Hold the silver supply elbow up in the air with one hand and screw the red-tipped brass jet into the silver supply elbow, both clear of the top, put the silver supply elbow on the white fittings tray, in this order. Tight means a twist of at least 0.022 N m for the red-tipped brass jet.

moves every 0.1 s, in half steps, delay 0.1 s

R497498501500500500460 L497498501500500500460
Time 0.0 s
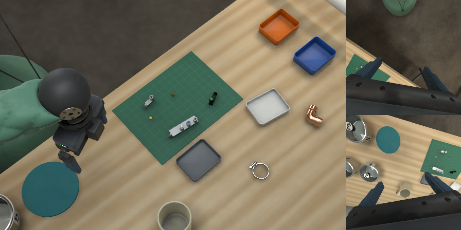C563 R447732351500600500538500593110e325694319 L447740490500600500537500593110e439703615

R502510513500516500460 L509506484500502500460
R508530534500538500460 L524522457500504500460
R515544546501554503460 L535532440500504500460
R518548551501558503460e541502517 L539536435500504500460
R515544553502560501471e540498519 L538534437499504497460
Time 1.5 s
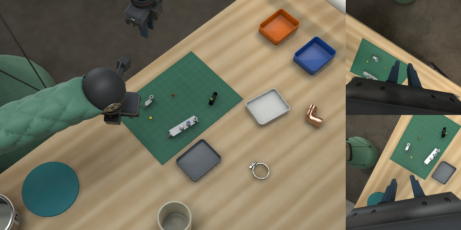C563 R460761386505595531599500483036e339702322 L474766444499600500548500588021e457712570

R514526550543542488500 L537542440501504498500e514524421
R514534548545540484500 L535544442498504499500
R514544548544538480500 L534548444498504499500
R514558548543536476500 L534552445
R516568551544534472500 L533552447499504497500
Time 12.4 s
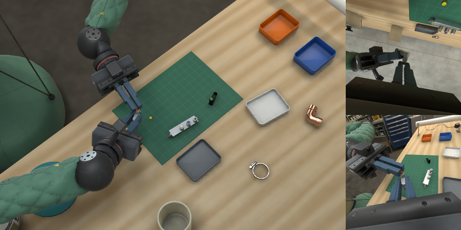C563 R466771387533545583593500463011e325746310 L467764389554513417584500555019e460754559

hold
L499496502501500503500
L499496502519500512500e505440489
Re513506504 L499496502537500524500e507376477
L499494502546500529500
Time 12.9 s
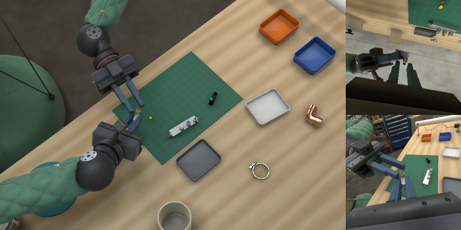C563 R466770387533545583593500463011e325745310 L468764389552527419584500554020e461741557

L497498501549500532500
L499494504549500532500
L498498506548500534500
L498500506548500534500e483414438
L496500505549500532500
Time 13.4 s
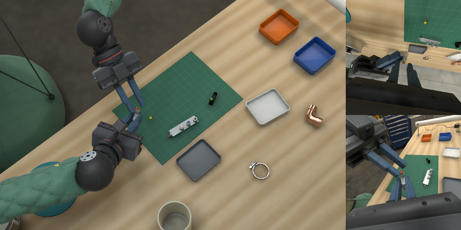C563 R466771387533545583593500463011e325745310 L468764389538571441584500554020e457710547

L496498505549500532500
L494502506549498532500
L494502505548498534500
L494502505549500532500
L496502507547500531500e485510399
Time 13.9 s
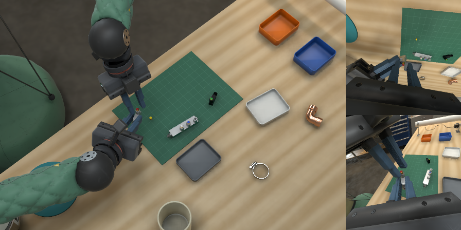C563 R466771387533545583593500463011e325745310 L467765390514597479584500555020e454703528

L496500505546500529500e481512398
L496498505528500519500
L497498503510500507500
hold
L499496504
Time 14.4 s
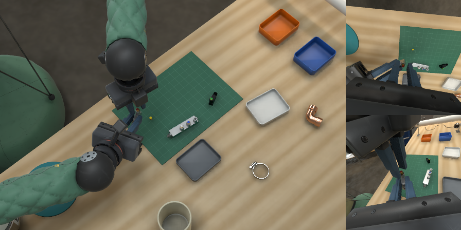C563 R466771387533545583593500463011e325745310 L467766390500600500584500554020e451703517

hold
L498498499
L501500498500500500480
hold
L499496502
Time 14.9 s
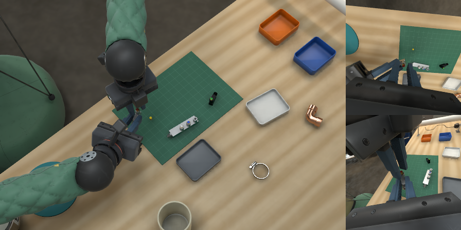C563 R466771387534545583593500463011e325745310 L467766389500600500584500554006e451704516

hold
L497496501500506500500
L497496501500544500500e501522484
L497498501500586500500
L499498502498608499500e504530487
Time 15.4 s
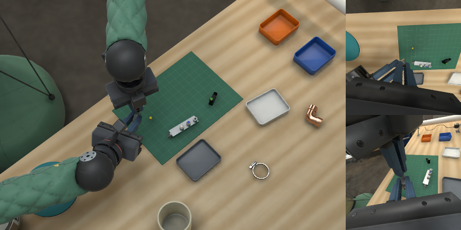C563 R466770387533545583593500463011e325745310 L467766389500600500596500526006e452706516

L499496504498612499500
L499496504500610500500e503530482
L497496501500610500500
L497496501500610500500e503530484
L497498501498612499500
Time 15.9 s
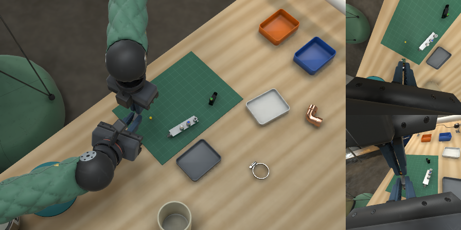C563 R466770387533545583593500463011e325745310 L467766389500600500573500432006e453711516

L497498501500610500500e502530488
L497498503500608500500
L497496501500610500500e500524485
L497496501500610500500
L497496501500608500500e500524487
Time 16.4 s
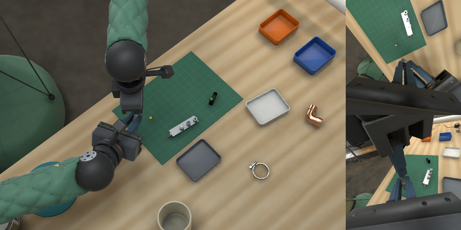C563 R466770387533545583593500463011e325745310 L467766389500600501482501402006e454715516

L497498503499610502500
L499496504499610502500e500520487
L499496502498604499510
L497496501498566499507
hold
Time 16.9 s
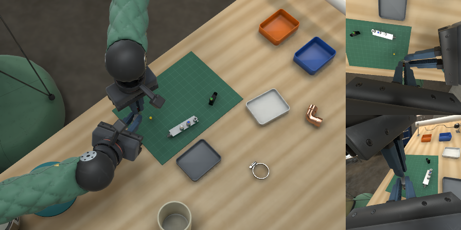C563 R466771387533545583593500463011e325745310 L467766389500600500412500452015e454718516

hold
L499498504500500500500
hold
hold
L499496502
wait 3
L499496504500454500500e496502484
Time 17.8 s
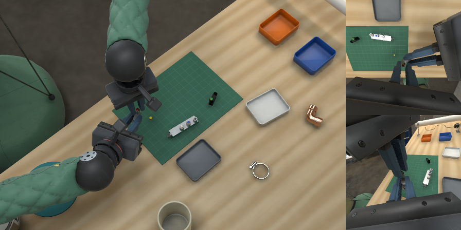C563 R466771387533545583593500463011e325745310 L467766389500600500412500453013e454718516

L499496504500406500500
L499496504500388500500e495496488
L497498503500386500500
L497496501500386500500e494494486
L499496502500386500500
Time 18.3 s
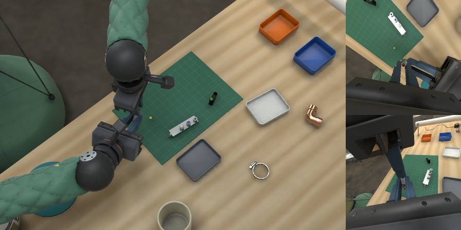C563 R466771387533545583593500463011e325745310 L467766389500600500487500401013e454715516

L499496502498386499500e496494486
L497496503498386499500
L499496504500386500500e495492484
L499498504500386500500
L499496502500386500500e493492481
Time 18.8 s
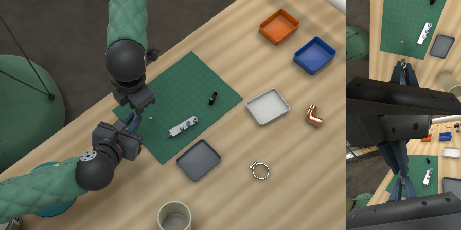C563 R466771387533545583593500463011e325745310 L467766389500600500579500439013e453710516

L499496504500386500500
L499496502500386500500e493490483
L497496501500384500500
L497496503500386500500e493490483
L499496504500386500500
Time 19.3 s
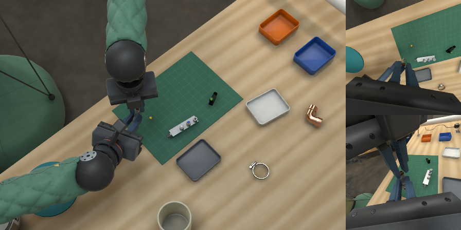C563 R466771387533545583593500463011e325745310 L467766389500600500592500539013e451705516

L501496504498386499500e492488485
L499498502498386499500
L499496504500386500500e489486480
L497496501500394500500
L499496504500432500500
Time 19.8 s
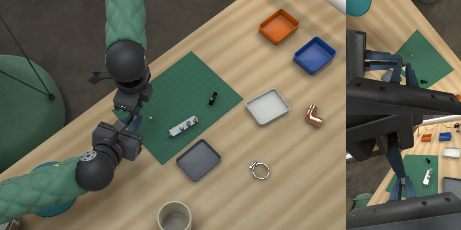C563 R466771387533545583593500463011e325745310 L467766389500600500515500599013e449698515

L499496504500472500500
hold
hold
L497496501498502499487
hold
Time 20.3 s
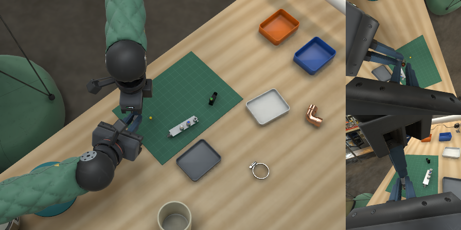C563 R466771387533545583593500463011e325745310 L467766389500600500503500600007e449698515

hold
hold
L499498504500508500500
L499498504500546500500e503520484
L499498502500588500500
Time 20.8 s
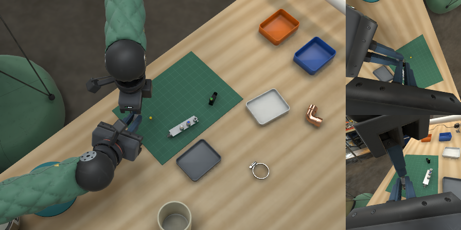C563 R466771387533545583593500463011e325745310 L467766389500600500516500599006e449698516

L497496501500610500500e509540484
L499498502500614500500
L499496504500616500500e507536485
L499498504500614500500
L497496501500614500500e505534485
